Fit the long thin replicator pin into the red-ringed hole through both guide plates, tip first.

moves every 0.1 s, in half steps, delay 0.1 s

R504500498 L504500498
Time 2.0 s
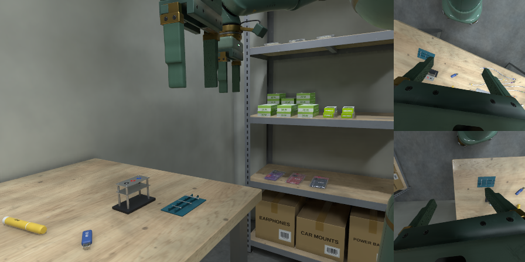C509 R523503423500600499461499408110e596430440 L501499344500600501462501408110e542462281

R504506500 L506506498
R502518498e471522492 L502516498e473508514
R502534498e472538494 L500532498e475526514
R502546498e473550492 L502548498e475536512
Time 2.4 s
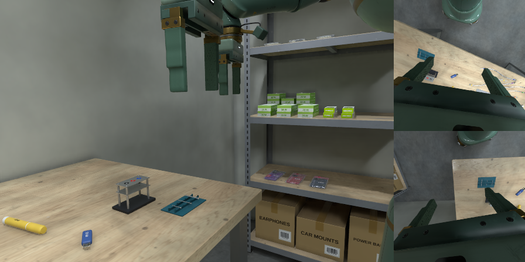C509 R523507423500600499461499408110e595433441 L501503344500600501462501408110e542465281

R504554498e473552490 L502556498e470534506
R504552498e473550490 L504550496e472534508
R504542500e473548492 L506540498e477534511
R504540500e476548493 L506540498e477534513
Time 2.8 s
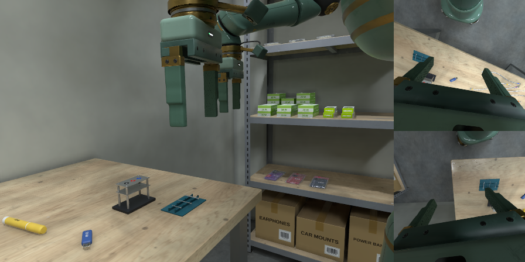C509 R523517423500600499461499408110e595442440 L501514344500600501462501408110e541474280

R504544500e475548491 L504544498e475534512
R504542500e473548492 L502542498e475534512
R504540498e474546494 L504540498e477534513
R504530498e476542497 L504530498e481534517
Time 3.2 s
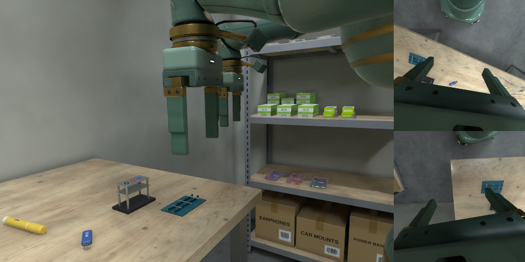C509 R523526423500600499461499408110e595451441 L501523344500600501462501408110e541483280

R502516498e476528495 L504516498e481520517
R502504500
hold
hold
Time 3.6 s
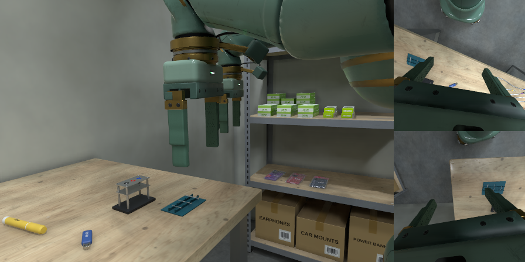C509 R523528423500600499461499408110e594453442 L501524344500600501462501408110e542487281

hold
R497506490504482504490 L502500494
R491510481506460508479 L499498490
R484514469511440511500 L497496482
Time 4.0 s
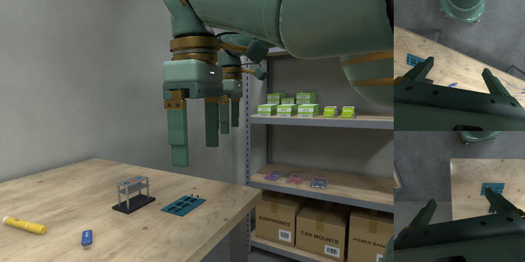C509 R521529421497600501474500403089e594454441 L500524343500600501462501408110e542487281

R480518461517428515490 L495494476
R477520459521420513500 L492494470
R475522459523420511489 L490492467
R475524457525420511500 L488492461
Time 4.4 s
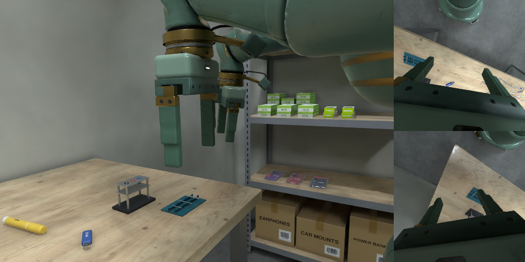C509 R516533413485598510529514405068e591459438 L498523337500600501462501408110e543487278

R475528457527422508490 L488492461
R477528457530422506500 L488492463
R477528459534422504489 L490492465
R478530461536426502500 L490492467
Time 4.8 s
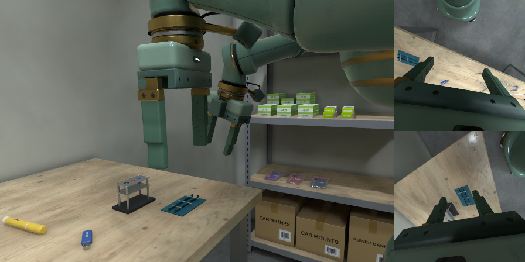C509 R510539404472594518574533442047e586463432 L495521330500600501462501408110e544488275

R478530463536426502490 L492494472e470496496
R480532465538426500500 L495496480
R482532467542428497489e444506467 L499498488
R484532469546430495500e442506463 L502498494
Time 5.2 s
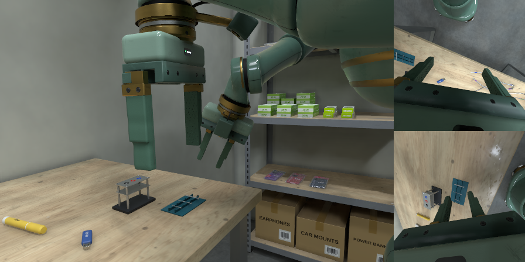C509 R505546397460588526591542499026e579466427 L493520325500600501462501408110e543488272

R484532471548432495490e444506461
R486534475550434493500
R489534479552434491500
R491532485550440491500
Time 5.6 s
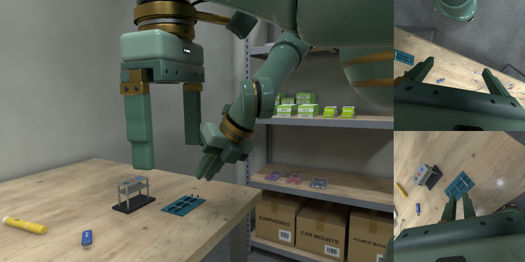C509 R501553392448579534578527557016e571468419 L493519325500600501462501408110e543488272

R495530488548448491500
R498528492538460492500
R500526494528472492500
R502518498516486497500
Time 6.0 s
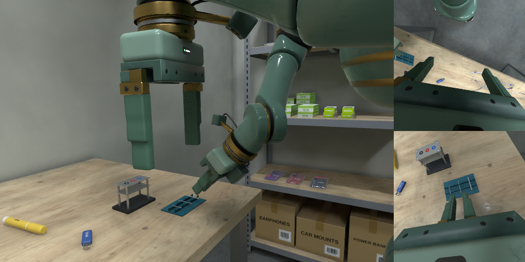C509 R500559390441571539556502583016e566470412 L493519325500600501462501408110e543488273

hold
R506500498500500500500
R506500498
hold
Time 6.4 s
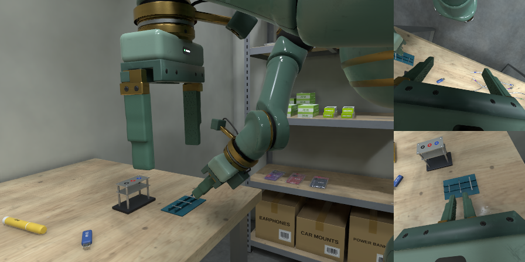C509 R500559390441570539555500584016e566471411 L493519325500600501462501408110e543488273

hold
R506502498 L506500498
R508502498
L506500498
hold
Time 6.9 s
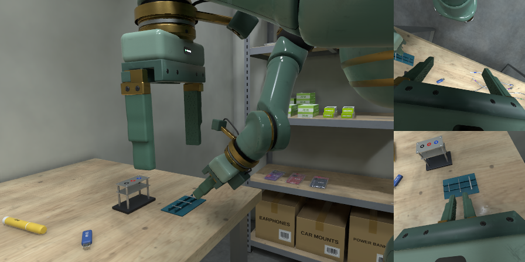C509 R500560390441570539555500583016e566471411 L493519325500600501462501408110e544488272

hold
R491508509500500500495
R479514519
R477518521
R481522519
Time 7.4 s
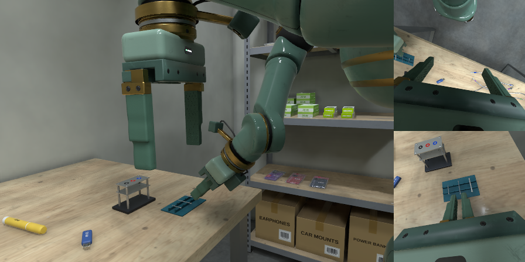C509 R497562393441570539555500583011e565471410 L493519325500600501462501408110e544488272

R489522511
R496518504500502500500
R504514502
R506510500
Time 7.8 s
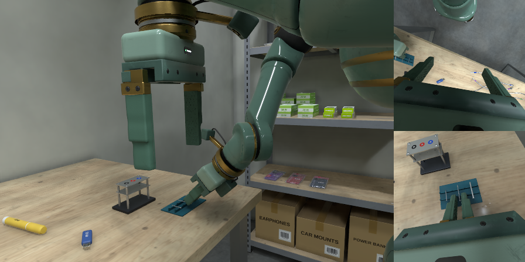C509 R494566395441570539556500583011e563472406 L493519325500600501462501408110e544488272

hold
L504500498
hold
hold
hold
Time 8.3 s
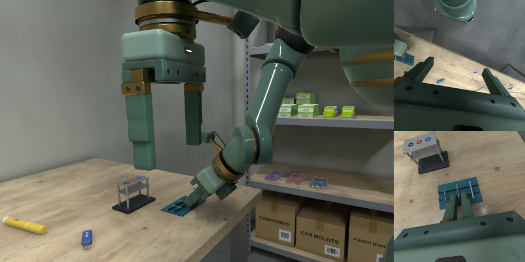C509 R494567395441570540556500583011e563472405 L493519325500600501462501408110e544488272

R504500498500500498489
hold
hold
hold
R506500500498500496500
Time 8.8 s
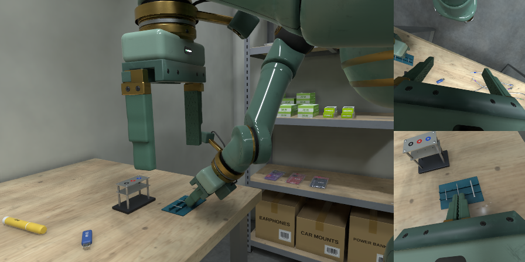C509 R494567395442571540556500583002e563472405 L493519325500600501462501408110e544488272

R506498500491500489500
R504498500489500485500
R504500500491500485500e470476498
R504502500493500488500
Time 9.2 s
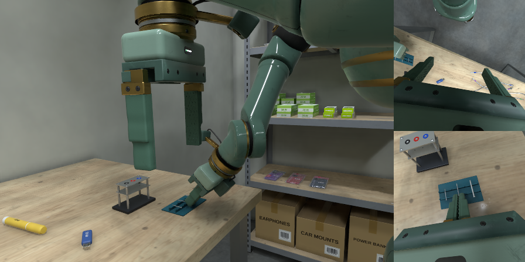C509 R494567395447577535556500583002e561469408 L493519325500600501462501408110e544488272

R504500500
hold
R506500498500500498500
hold
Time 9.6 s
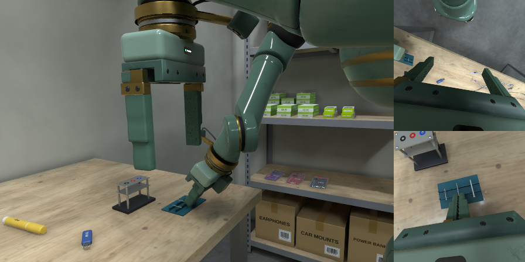C509 R494567395450580534556500583002e560468408 L493519325500600501462501408110e544488272

hold
hold
hold
R498470500496504502500
R490442501492510506500
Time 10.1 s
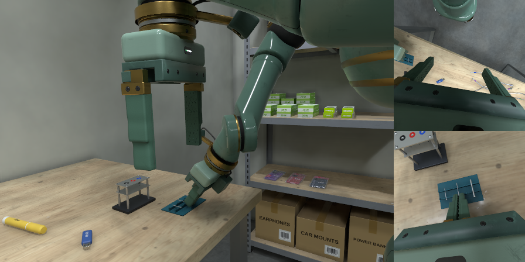C509 R494567395451580533556500583002e560467410 L493519325500600501462501408110e544488272

R482432503479532517500
R478436503466552530500
R476442503458562537500
R472448504456564539500
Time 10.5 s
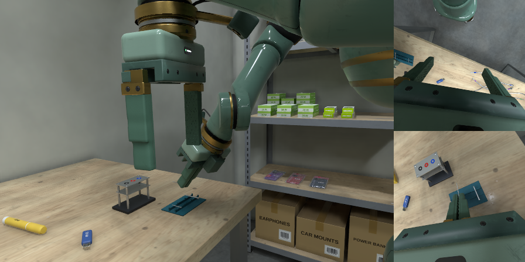C509 R489553396447579532574524563002e563464418 L493519325500600501462501408110e544488272

R470454504454564537500
R468458504454562537500
R468464502452560537500
R468468502452560537500
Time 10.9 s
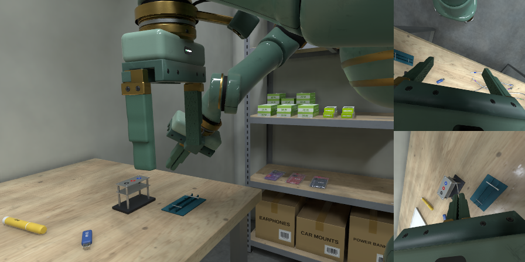C509 R481543397442575532581558510002e568467418 L493519325500600501462501408110e544488272

R466472502450558537500e491510477
R466478502448558537500e486510473
R466484504448558537500
R468490504446556535500
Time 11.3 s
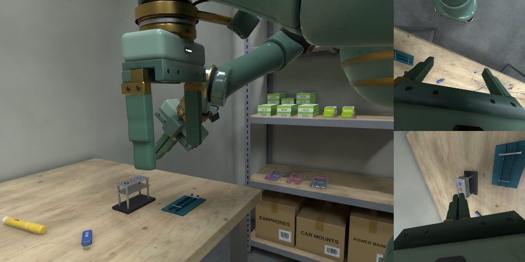C509 R473538398437571531555569454002e570471414 L493519325500600501462501408110e544488272

R468492502446556535500
R472496502444554537500
R474504500444554537500
R476508499442552536500
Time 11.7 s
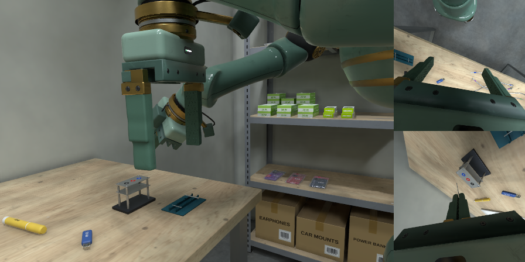C509 R466537399431566530511550414002e571476406 L493519325500600501462501408110e544488272

R482512499444548533500e471504456
R486514499450542531500
R490518499459534525500
R494520498471524516500
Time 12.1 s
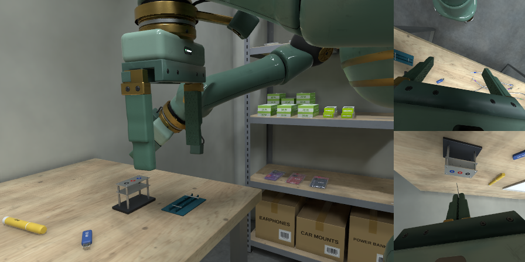C509 R461539400427562530471511405002e570479398 L493519325500600501462501408110e544488272

R500514496485512509500
hold
R506500500
hold
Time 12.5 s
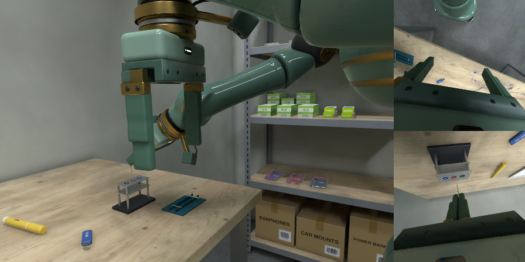C509 R460542399426561529463500407002e570479396 L493519325500600501462501408110e544488272

R504500500500500500500
R506504502498500500500
R510508503496502500500
R510510503
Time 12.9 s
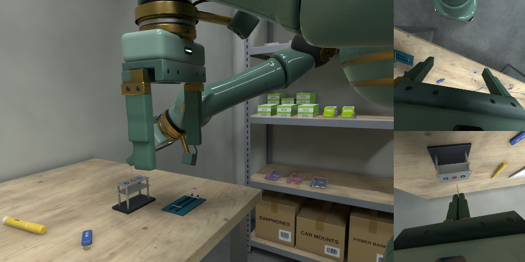C509 R460543400426561529463499407002e570479396 L493519325500600501462501408110e544488272

R508508500
R506504498
hold
R504500498
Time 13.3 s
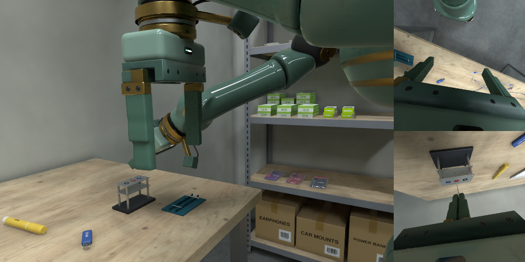C509 R461545400426561529462498407002e570479395 L493519325500600501462501408110e544488272

hold
R506498498
hold
hold
hold
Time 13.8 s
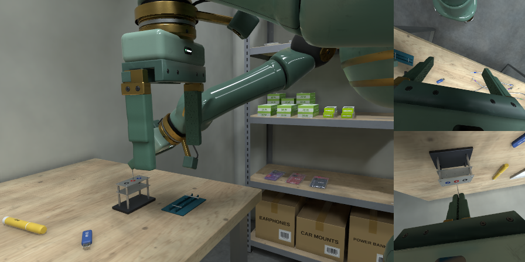C509 R461545400426561529462498407002e569479395 L493519325500600501462501408110e544488272

hold
hold
R504498498
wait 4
R506500498
R506502498
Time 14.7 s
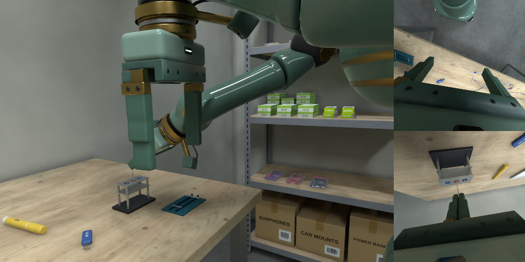C509 R460545400426561529462498407002e569479395 L493519325500600501462501408110e544488272

R506504498
R506506498
R506506500
R508508500
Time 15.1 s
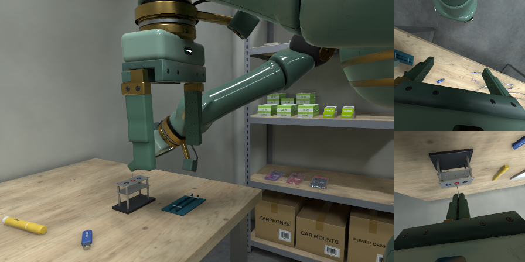C509 R460547400426561529462498407002e568479394 L493519325500600501462501408110e544488272

R508508498
R506508498
R506506498
R508506498
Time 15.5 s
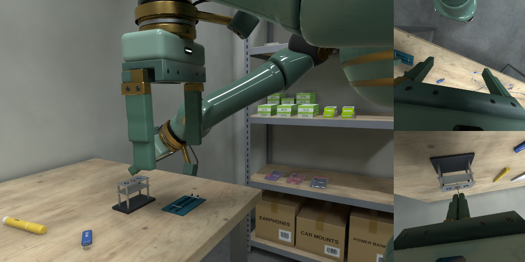C509 R460549400426561529462498407002e567479393 L493519325500600501462501408110e544488272

R508504500
R506502500
hold
R508496500
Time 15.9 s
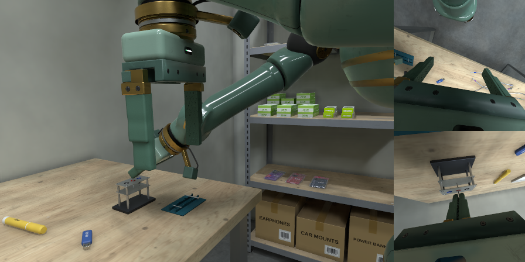C509 R460551400426561529462498407002e566478392 L493519325500600501462501408110e544488272

hold
R508496502
hold
R506496500
R506496498
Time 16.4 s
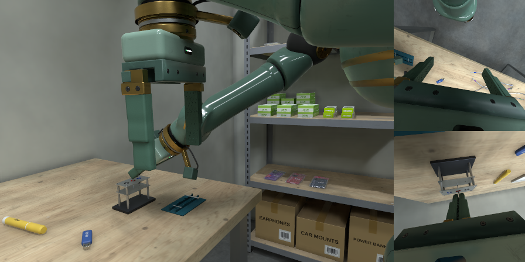C509 R460551400426561529463498407002e566478392 L493519325500600501462501408110e544488272

hold
R508496496
hold
R510496497
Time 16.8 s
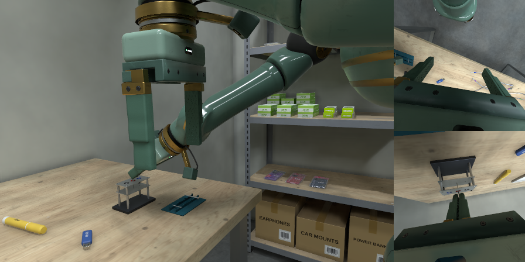C509 R460551400426561529462499407002e566478391 L493519325500600501462501408110e544488272

hold
R508496500
R508500500
R508502500
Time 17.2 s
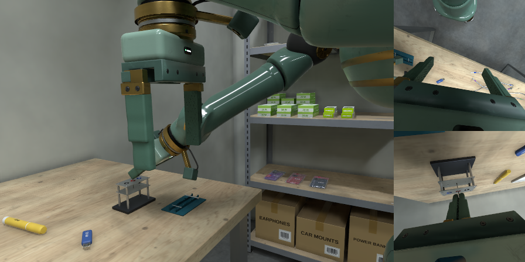C509 R460551400426561529462498407002e566478391 L493519325500600501462501408110e544488272

R508502500
hold
hold
hold
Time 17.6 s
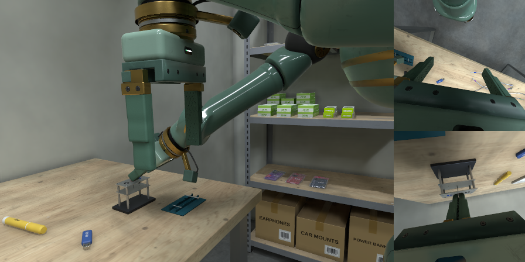C509 R460552400426561529462498407002e565478391 L493519325500600501462501408110e544488272

R510494499500500502510
hold
hold
R508492498
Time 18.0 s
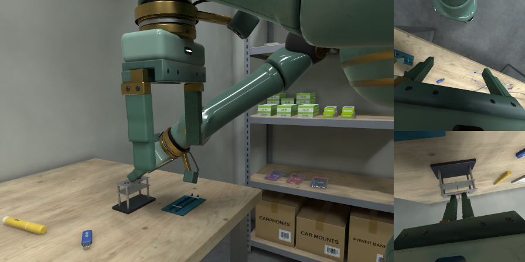C509 R460553400426561529462498407012e565478391 L493519325500600501462501408110e544488272

R510488495500500500508
R518480493
R533474488500500500510
R555468479
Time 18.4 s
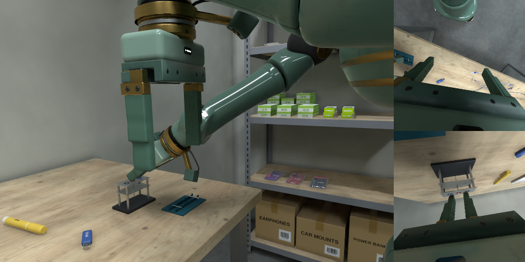C509 R462550400426561529462498407030e570480393 L493519325500600501462501408110e544488272

R568466472e551516523
R572468470
R562476472
R545486479
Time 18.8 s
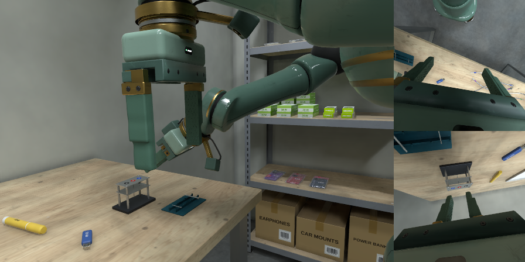C509 R476543395426561529462498407030e587485397 L494519325500600501462501408110e544488272

R525494488502500500500
R512498495
hold
hold
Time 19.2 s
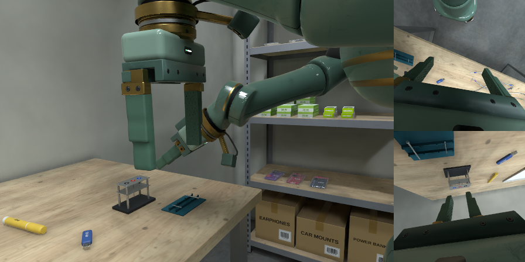C509 R480542393426561529462499407030e590486397 L493519325500600501462501408110e544488272

hold
hold
hold
hold
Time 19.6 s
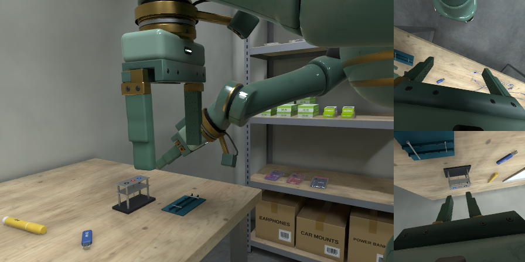C509 R480542393426561529462499407030e590486397 L493519325500600501462501408110e544488272

hold
hold
hold
hold
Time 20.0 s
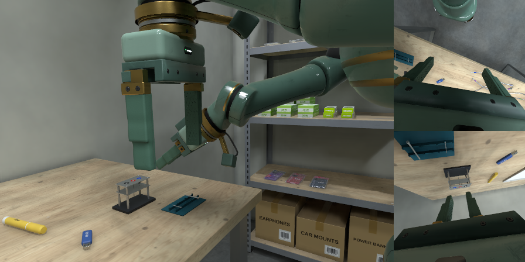C509 R480542393426561529462499407030e590486397 L493519325500600501462501408110e544488272

done
